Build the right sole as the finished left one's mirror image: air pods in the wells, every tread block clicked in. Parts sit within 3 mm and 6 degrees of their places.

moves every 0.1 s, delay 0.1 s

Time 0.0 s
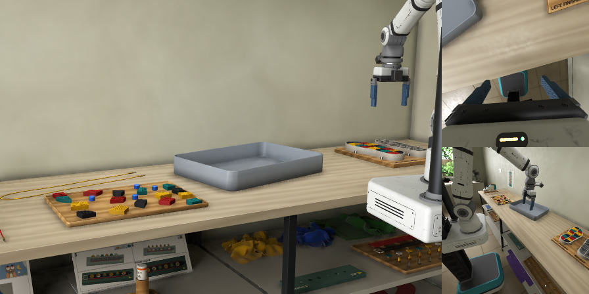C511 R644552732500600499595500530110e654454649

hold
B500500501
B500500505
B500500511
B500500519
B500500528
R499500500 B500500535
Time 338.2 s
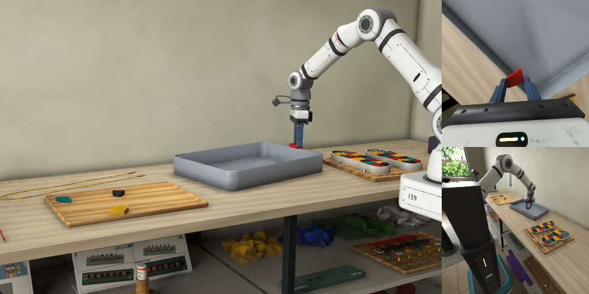C511 R575592758500600500501500600038e619485691

R540499529500519500500
R540499529500520500500
R541500529500520500500
R540500529500519500500
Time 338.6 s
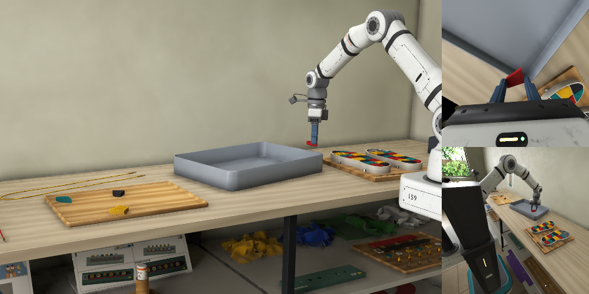C511 R591592770500600500529500596038e627486697

R540500529500519500500
R540499530501519499500
R540500529500520499500
R540500529500520500500
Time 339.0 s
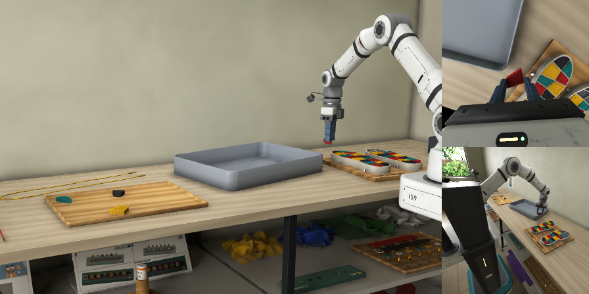C511 R606592780500600500551500586038e633488702

R540500529500520500500
R540500529500519500500
R540500529501519500500
R540500529501519500500
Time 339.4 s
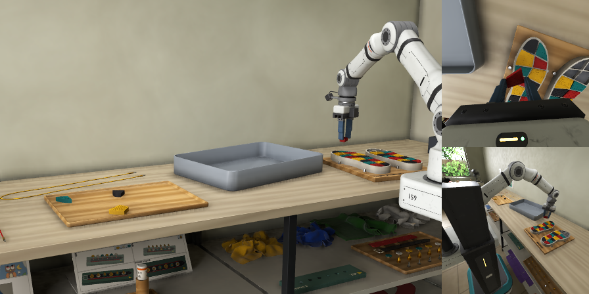C511 R622592792500600499573501568038e640494708

R541499529500520500500
R540501529500520500500
R540504529500519499500
R539508528500519499500
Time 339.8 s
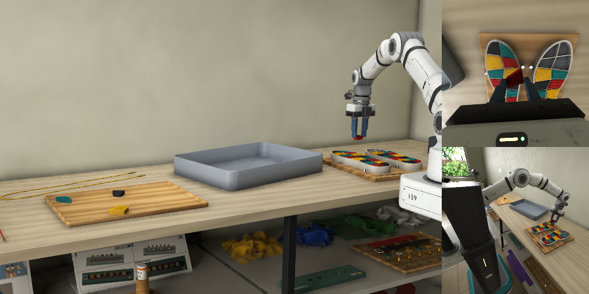C511 R639592803500600500589500545038e649502715

R537512527500519500500
R530517522501519500500
R522520516501518500500
R512519510501515500500
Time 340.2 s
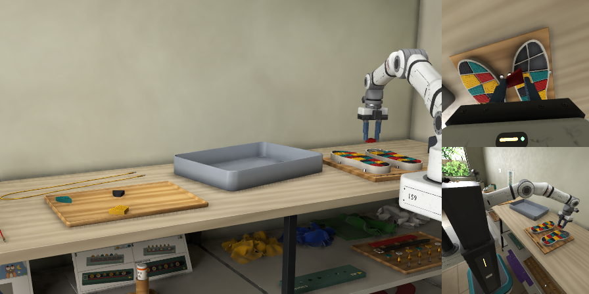C511 R654599814500600500599500516038e657518723

R507516506500512500500
R503510502500507500500
R500507500500503500500
hold
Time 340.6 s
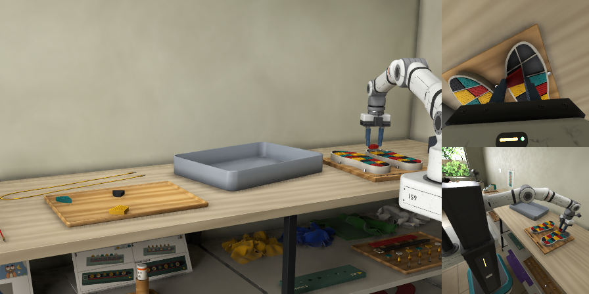C511 R656604815500600500600500505038e658523725

hold
hold
hold
R500503500
R501506501
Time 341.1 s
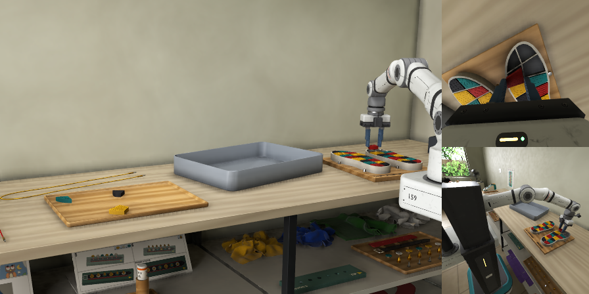C511 R656604815500600500600500505038e658523725

R501507501
R500506500
R500506499
R500506499
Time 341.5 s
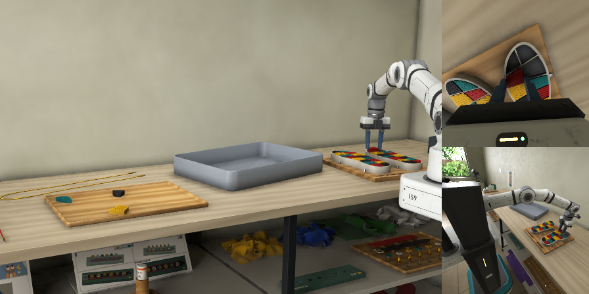C511 R656607815500600500600500505039e658525725

R500504500
hold
hold
hold
R500500500500501500510
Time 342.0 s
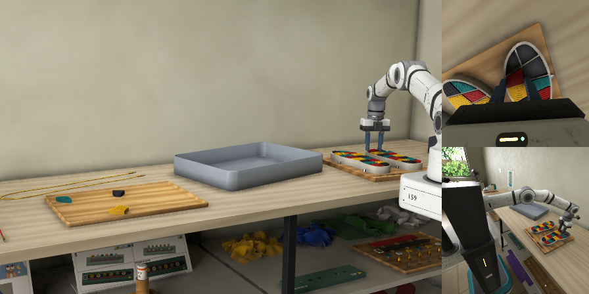C511 R656608815500600500600500505039e658525725

R500500500500501500506
hold
hold
R500498501
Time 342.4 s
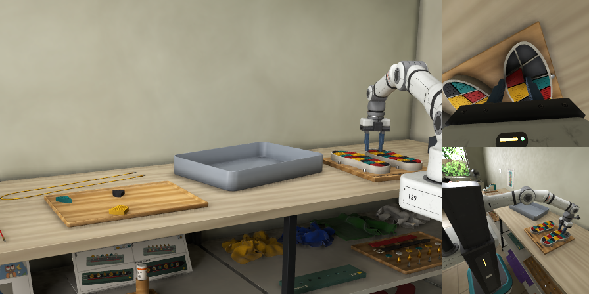C511 R656608815500600500600500504045e658525725

R499497504
R499497504
hold
hold
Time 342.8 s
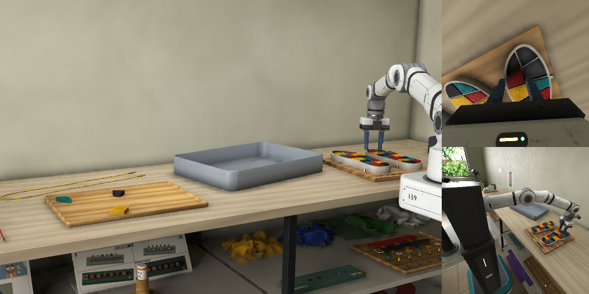C511 R656607817500600500600500504045e658527726

R500500500
hold
hold
R500500500500500500468
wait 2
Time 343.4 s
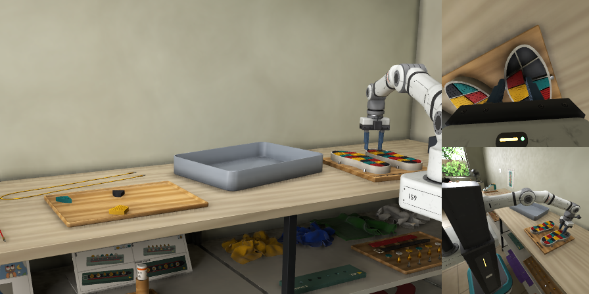C511 R656608817500600500600500504044e658528726

hold
hold
hold
hold
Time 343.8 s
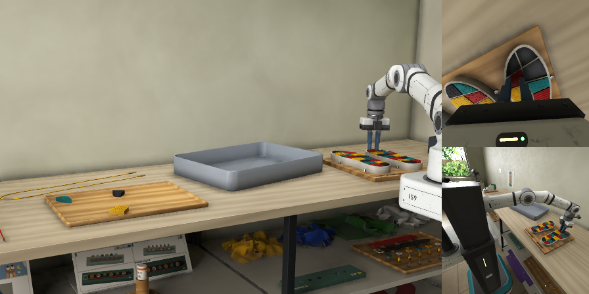C511 R656608817500600500600500504013e658528726

hold
R500501500
R500504500
R500508500
R500512500
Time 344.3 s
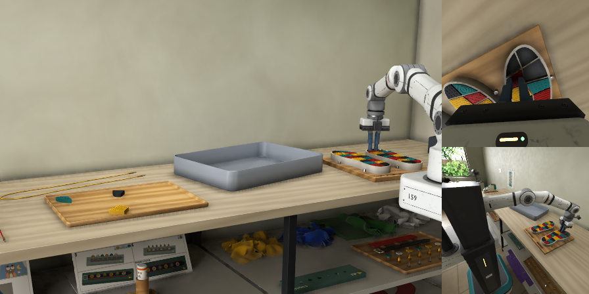C511 R656608817500600500600500504013e658528726

R500515500
hold
hold
R499504500500500500540
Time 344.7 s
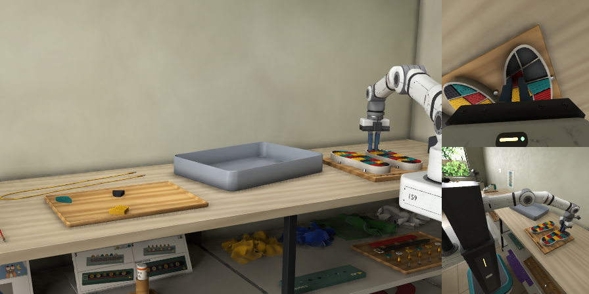C511 R656609817500600500600500504013e658529726

R498493498500500500540
R493476494500501500540
R487462488500502500535
R479462481500503500500
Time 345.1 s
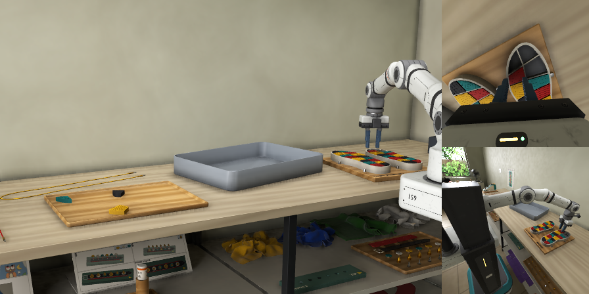C511 R653600814500600500600500503039e656520724

R473473475500504500500
R468482471500504500500
R468489471500504500500
R479496481
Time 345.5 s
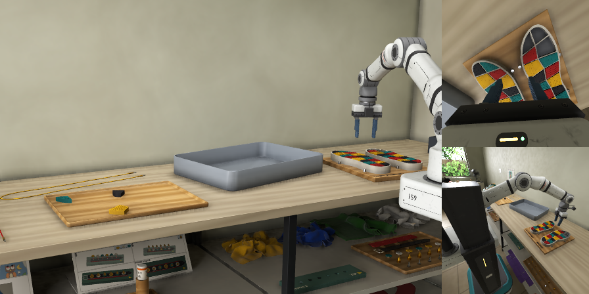C511 R641592804500600501600500497056e650503716

R492499492
hold
hold
hold
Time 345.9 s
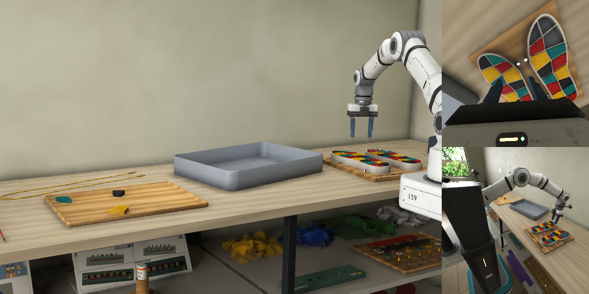C511 R639592802500600500600500496056e649501715

B506500500
B516500500
B527500500
R498499499500500500500 B536500499
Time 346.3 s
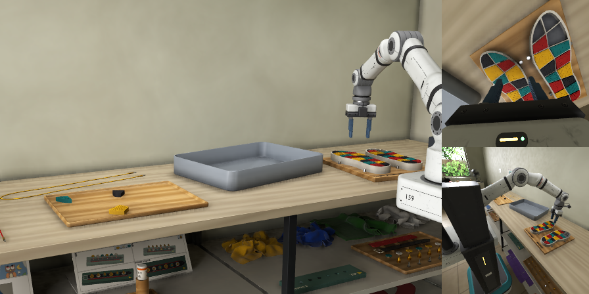C511 R634592799500600500600500496056e644501712

B545500499
B552500499
B557500499
B559500498
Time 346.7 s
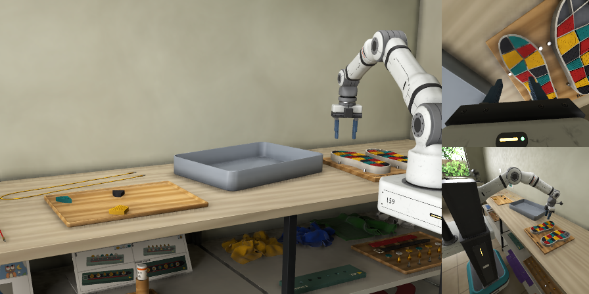C511 R619592790500600500600500496056e632501705

B558500498
B555500498
B550500497
B542499497
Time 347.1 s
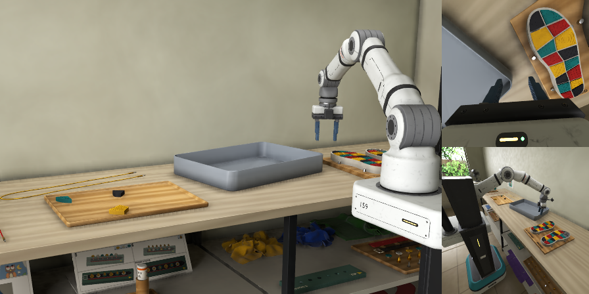C511 R596592778500600500600500496056e607501691

B532499497
B521499498
B510499500
hold
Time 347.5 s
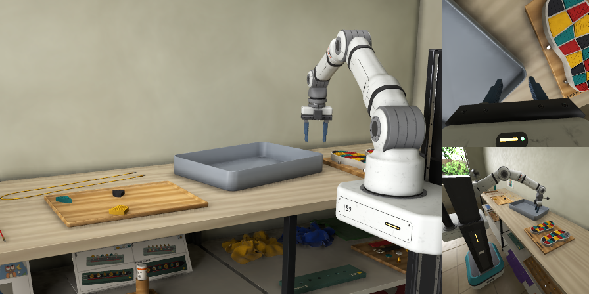C511 R589592774500600500600500496056e600501687

hold
hold
hold
R492500493 B500500500
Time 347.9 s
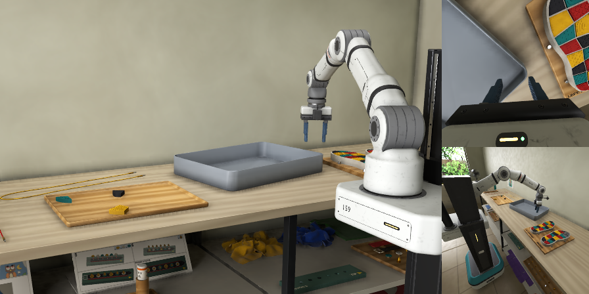C511 R589592774500600500600500496056e599501687

R484500485
R473499475500501500500
R466499469500502500500
R461500464500502500500
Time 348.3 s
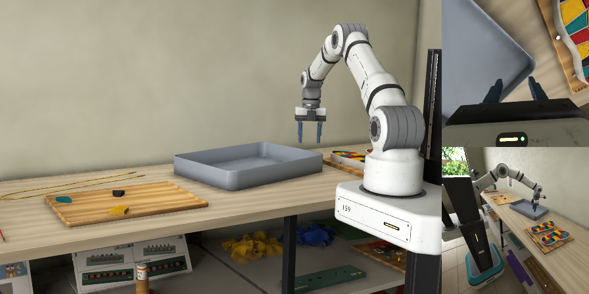C511 R581592767500600500600500495056e596496683

R457500461500503500500
R456500460500503500500
R456500460499503500500
R456500460499503500500
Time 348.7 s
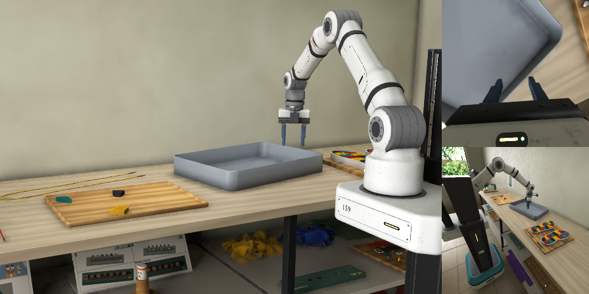C511 R563592751500600501600500491056e588487675

R457500460499503501500
R457499460500503501500
R457500460500503500500
R456500460500503500500
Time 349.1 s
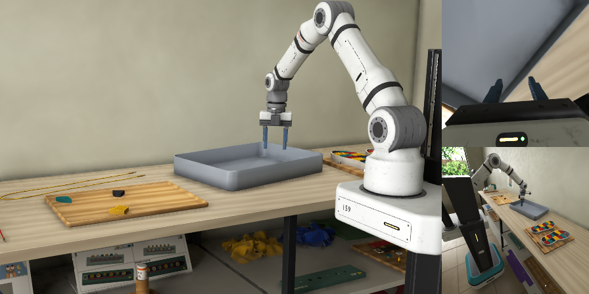C511 R543592733500600501599500486056e577480664

R456500461499503500500
R457499461499503501500
R457500460499503501500
R456500460500503500500
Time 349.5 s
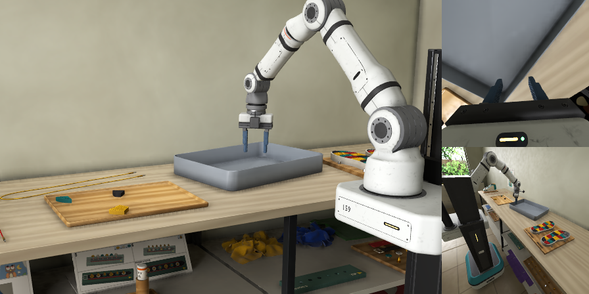C511 R525592717500600500598500482056e569478656

R456500460500503500500
R456500460
R457500460499503501500
R457499460499503501500
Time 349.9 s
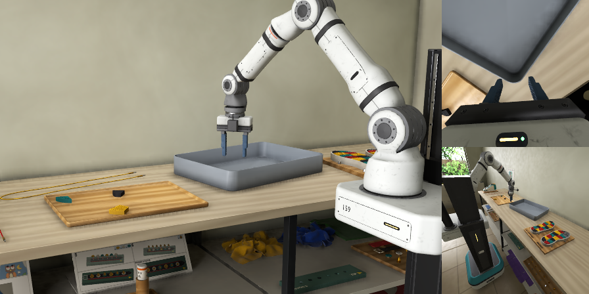C511 R509592703501600501598500479056e562478650

R457500460500503500500
R456500460500503500500
R456500460499503500500
R457500461499503501500
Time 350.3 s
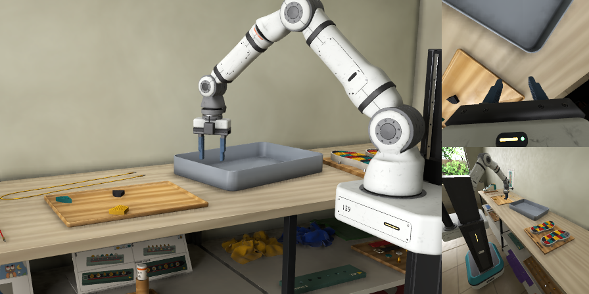C511 R491592686501600501597500474056e553479642

R457500461500503501500
R457500460500503500500
R456500460499503500500
R456500460499503501500
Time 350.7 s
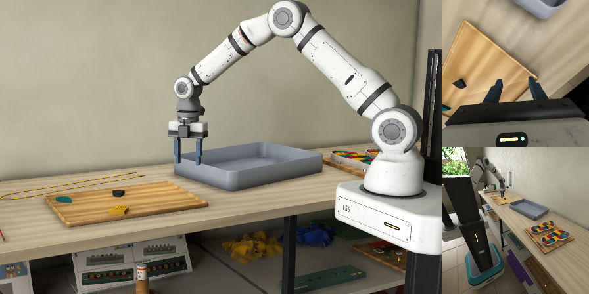C511 R473592670501600500595499470056e544483635

R457500460500503501500
R457500460500503500500
R457500460
R457501460499502501500
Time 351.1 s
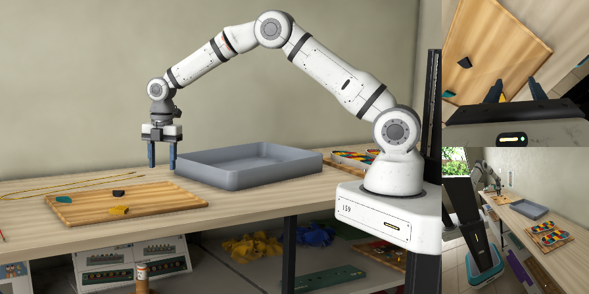C511 R455592654501600500594499466056e534490627

R457503460500503501500
R458510462500503501500
R460518464500503500500
R469524472499503500500
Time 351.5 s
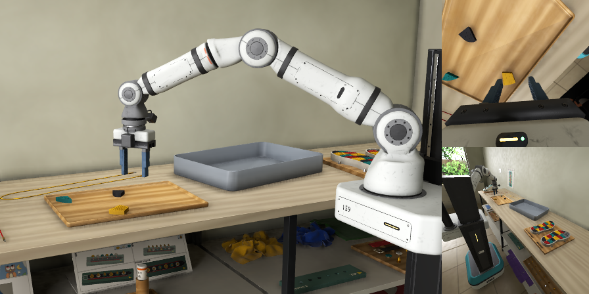C511 R437595638500600500593500462056e524502620

R479527481500503501500
R489525490500502501500
R494520495500502501500
R498514498
